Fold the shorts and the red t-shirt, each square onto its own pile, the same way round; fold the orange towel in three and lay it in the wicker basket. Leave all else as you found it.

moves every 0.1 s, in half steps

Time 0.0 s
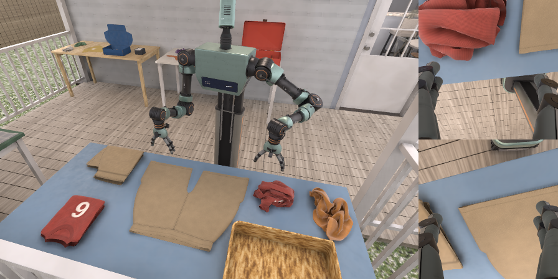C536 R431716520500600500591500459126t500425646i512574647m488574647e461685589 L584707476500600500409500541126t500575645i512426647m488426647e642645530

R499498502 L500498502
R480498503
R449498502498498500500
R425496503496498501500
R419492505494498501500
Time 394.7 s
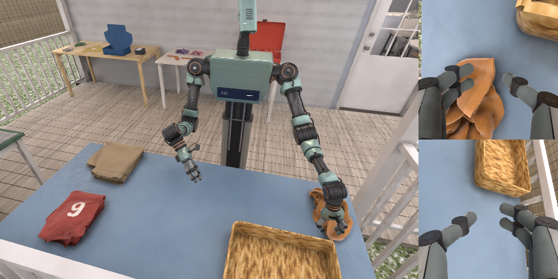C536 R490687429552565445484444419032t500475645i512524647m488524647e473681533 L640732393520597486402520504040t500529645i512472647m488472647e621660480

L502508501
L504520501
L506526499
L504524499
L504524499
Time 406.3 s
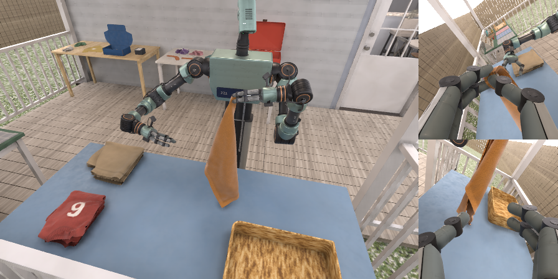C536 R456662462591522466481450416053t500465646i512534647m488535647e421654560 L528597446402517510518557580000t500507644i512499646m488497647e594658475

hold
hold
hold
hold
hold
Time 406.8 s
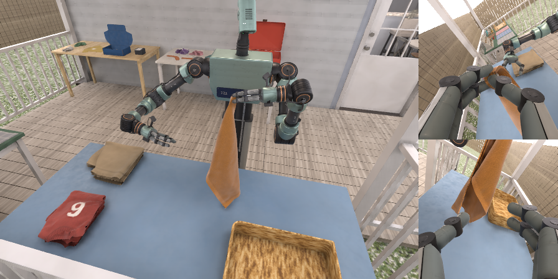C536 R456662462591522466481450416053t500465646i512534647m488535647e421654560 L528597446402517510518557580000t500507644i512499646m488497647e594658475

hold
hold
hold
hold
hold
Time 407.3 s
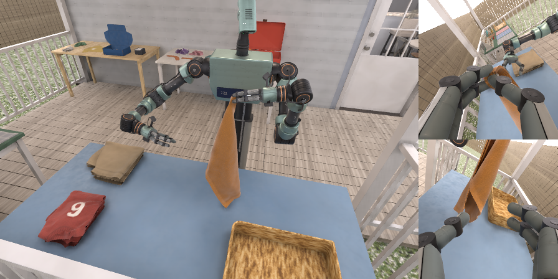C536 R456662462591522466481450416053t500465646i512534647m488535647e421654560 L528597446402517510518557580000t500507644i512499646m488497647e594658475

hold
hold
hold
hold
hold
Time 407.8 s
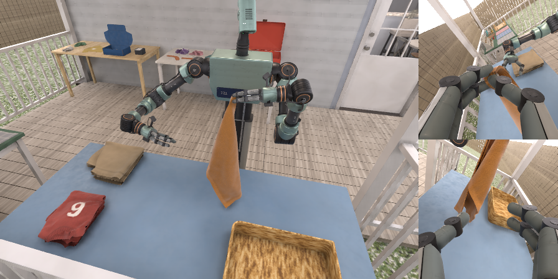C536 R456662462591522466481450416053t500465646i512534647m488535647e421654560 L528597446402517510518557580000t500507644i512499646m488497647e594658475

hold
hold
hold
hold
hold
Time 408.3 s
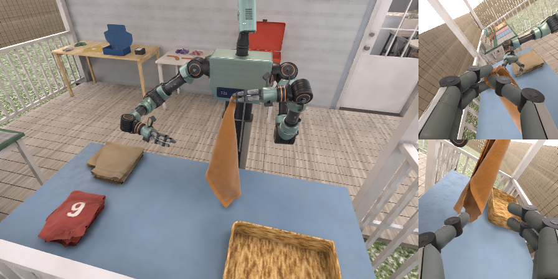C536 R456662462591522466481450416053t500465646i512534647m488535647e421654560 L528597446402517510518557580000t500507644i512499646m488497647e594658475

hold
hold
hold
hold
hold
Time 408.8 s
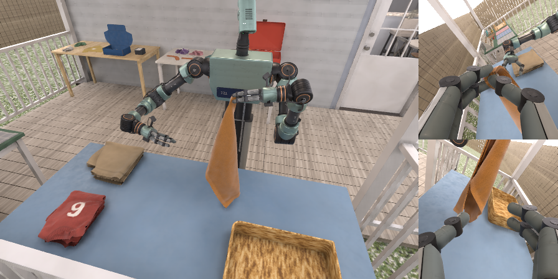C536 R456662462591522466481450416053t500465646i512534647m488535647e421654560 L528597446402517510518557580000t500507644i512499646m488497647e594658475

hold
hold
hold
hold
hold
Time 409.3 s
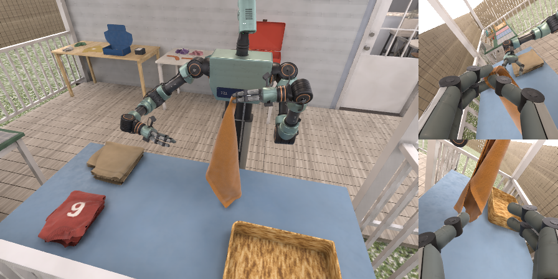C536 R456662462591522466481450416053t500465646i512534647m488535647e421654560 L528597446402517510518557580000t500507644i512499646m488497647e594658475

hold
hold
hold
hold
hold
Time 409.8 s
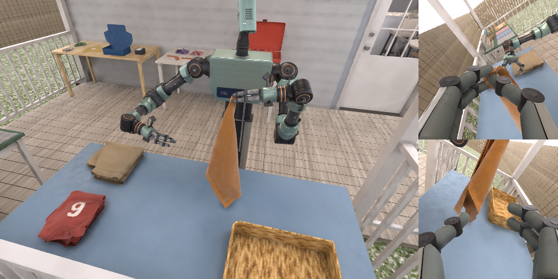C536 R456662462591522466481450416053t500465646i512534647m488535647e421654560 L528597446402517510518557580000t500507644i512499646m488497647e594658475

hold
hold
hold
hold
hold
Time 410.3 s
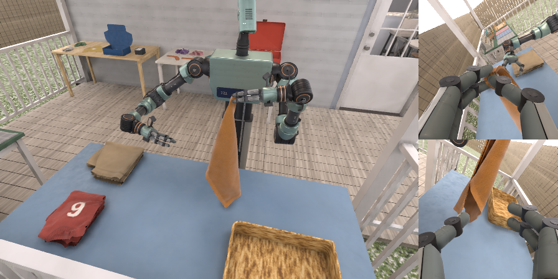C536 R456662462591522466481450416053t500465646i512534647m488535647e421654560 L528597446402517510518557580000t500507644i512499646m488497647e594658475

hold
hold
hold
hold
hold
hold
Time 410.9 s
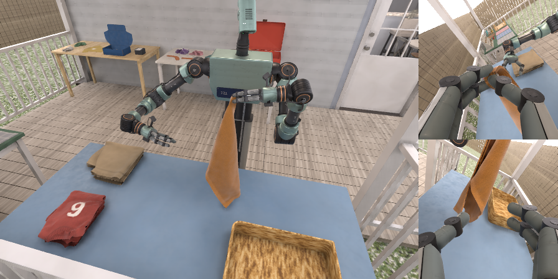C536 R456662462591522466481450416053t500465646i512534647m488535647e421654560 L528597446402517510518557580000t500507644i512499646m488497647e594658475

hold
hold
hold
hold
hold
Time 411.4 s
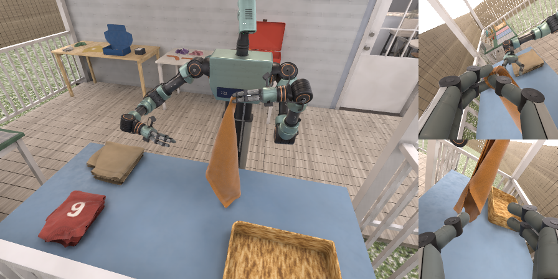C536 R456662462591522466481450416053t500465646i512534647m488535647e421654560 L528597446402517510518557580000t500507644i512499646m488497647e594658475

hold
hold
hold
hold
hold
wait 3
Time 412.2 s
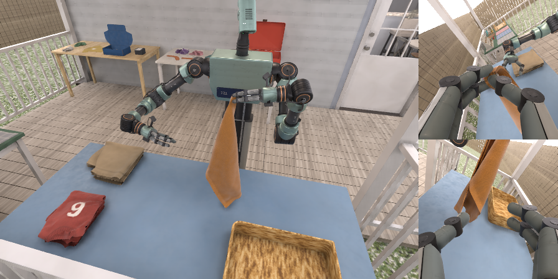C536 R456662462591522466481450416053t500465646i512534647m488535647e421654560 L528597446402517510518557580000t500507644i512499646m488497647e594658475

hold
hold
hold
hold
hold
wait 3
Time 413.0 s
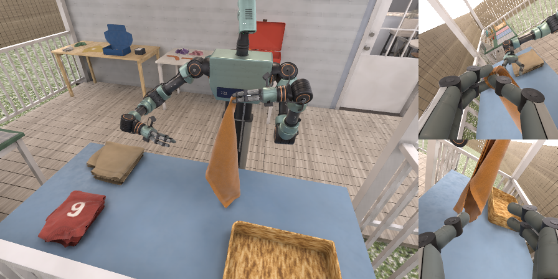C536 R456662462591522466481450416053t500465646i512534647m488535647e421654560 L528597446402517510518557580000t500507644i512499646m488497647e594658475

hold
hold
hold
hold
hold
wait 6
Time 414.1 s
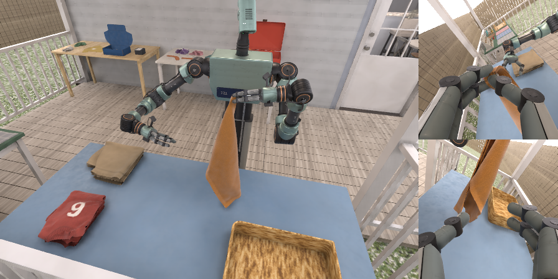C536 R456662462591522466481450416053t500465646i512534647m488535647e421654560 L528597446402517510518557580000t500507644i512499646m488497647e594658475

hold
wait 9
R511526502502498500500t500503500i500498500m500498500
R519556502506494501500t500513497i500491498m500491498
R525568500506492501500t500504500i500497500m500497500
R526564498506492501500t500513497i500489498m500489498
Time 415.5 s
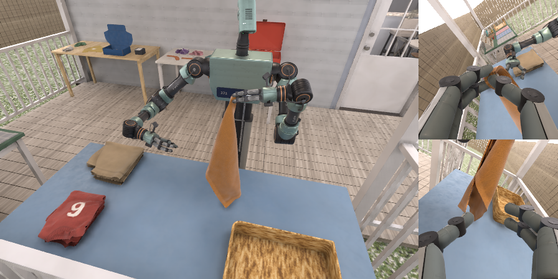C536 R459672462593523470483453413040t500473644i512529646m488529646e427661557 L528597446402517510518557580000t500507644i512499646m488497647e594658475

R526560498506492501500t500496501i500501501m500501501
R529558499506492501500
R531558499506492501500
R532556497506492501500
R534552496508492500500
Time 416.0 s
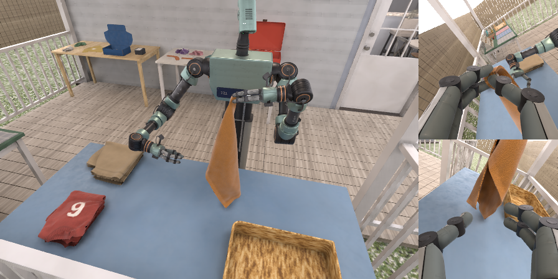C536 R466688462595524478490458410044t500469645i512530647m488530647e438670550 L528597446402517510518557580000t500507644i512499646m488497647e594658475

R536550498508492500500
R538548497506492501500
R540546497506492501500
R542542494506492501500
R544542494506492501500
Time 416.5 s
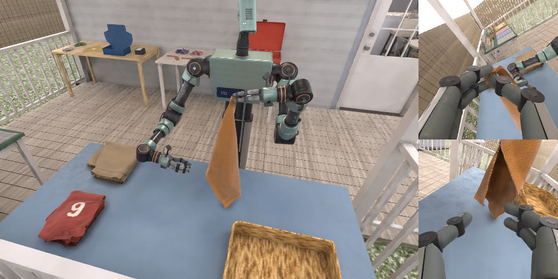C536 R475700461596524486496463407044t500469645i512530647m488530647e448675542 L528597446402517510518557580000t500507644i512499646m488497647e594658475

R544538494506492501500
R546536495506492501500
R548532495506492501500
R550530494506492501500
R552528492506492501500
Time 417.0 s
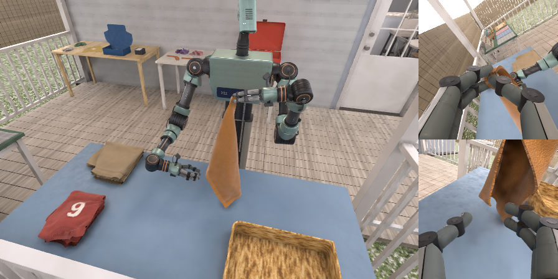C536 R488711459597524495503469405044t500469645i512530647m488530647e458677534 L528597446402517510518557580000t500507644i512499646m488497647e594658475

R555528491506492501500
R557524491506492501500
R556522493506492501500
R536512496
R513502501502498500500
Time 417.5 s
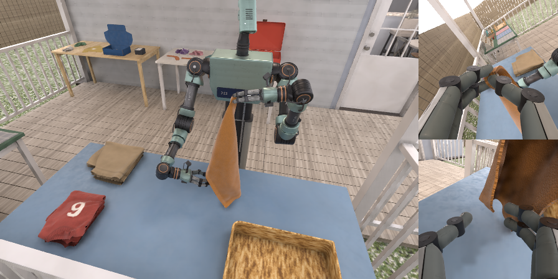C536 R502717456597524503510475404044t500469645i512530647m488530647e467677527 L528597446402517510518557580000t500507644i512499646m488497647e594658475

R499498502500500500500
hold
hold
hold
hold
hold
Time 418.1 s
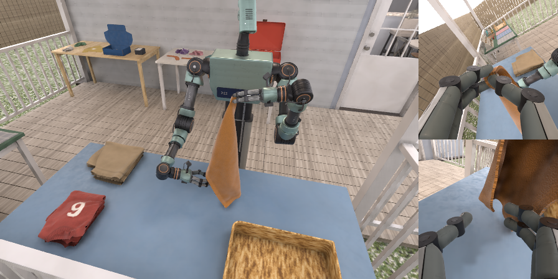C536 R501717456597524503510475404044t500469645i512530647m488530647e467677527 L528597446402517510518557580000t500507644i512499646m488497647e594658475

hold
hold
R517502502
R533506500
R541510501
R539510501
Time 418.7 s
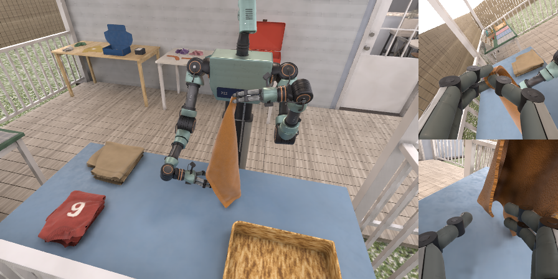C536 R508719456597524503510475404044t500469645i512530647m488530647e470677527 L528597446402517510518557580000t500507644i512499646m488497647e594658475

R540510503
R535508502
R523504503
R509500502
hold
hold
